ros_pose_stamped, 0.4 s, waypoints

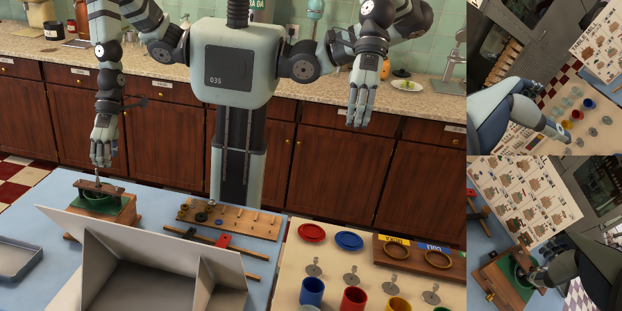R 440 -221 219, -1 1 -100, 99 16 -1, 39, tips 13 13 105, 18 63 105, 4 65 105, -11 66 102. L 438 344 445, 0 0 -100, -100 0 0, 81, tips 13 10 103, 18 -89 104, 3 -89 105, -11 -90 102. Base. Camera 1241 282 776, -84 -19 -51, -25 97 6
right_pose: {position: {x: 0.4396, y: -0.2214, z: 0.2188}, orientation: {x: -0.649, y: -0.761, z: 0.001, w: 0.005}}
right_gripper: {position: 0.0388}
right_thumb: {thumb_x: 0.0126, thumb_y: 0.0128, thumb_z: 0.1046}
right_index: {index_x: 0.0176, index_y: 0.0635, index_z: 0.1055}
right_middle: {middle_x: 0.0037, middle_y: 0.0649, middle_z: 0.1052}
right_ring: {ring_x: -0.0107, ring_y: 0.0659, ring_z: 0.1024}
left_pose: {position: {x: 0.4380, y: 0.3440, z: 0.4446}, orientation: {x: 0.707, y: -0.707, z: 0.000, w: 0.001}}
left_gripper: {position: 0.0806}
left_thumb: {thumb_x: 0.0126, thumb_y: 0.0103, thumb_z: 0.1033}
left_index: {index_x: 0.0177, index_y: -0.0890, index_z: 0.1043}
left_middle: {middle_x: 0.0034, middle_y: -0.0895, middle_z: 0.1053}
left_ring: {ring_x: -0.0106, ring_y: -0.0901, ring_z: 0.1021}
base: {forward: 0.0000, left: 0.0000, turn_left: 0.000}

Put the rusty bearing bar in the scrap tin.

right_pose: {position: {x: 0.4647, y: -0.2483, z: 0.1768}, orientation: {x: -0.711, y: -0.703, z: 0.004, w: 0.003}}
right_gripper: {position: 0.0400}
right_index: {index_x: 0.0175, index_y: 0.0660, index_z: 0.1054}
right_middle: {middle_x: 0.0037, middle_y: 0.0651, middle_z: 0.1053}
right_ring: {ring_x: -0.0107, ring_y: 0.0666, ring_z: 0.1024}
left_pose: {position: {x: 0.4377, y: 0.3428, z: 0.4451}, orientation: {x: 0.707, y: -0.707, z: 0.000, w: 0.000}}
base: {forward: -0.0006, left: -0.0006, turn_left: 0.000}
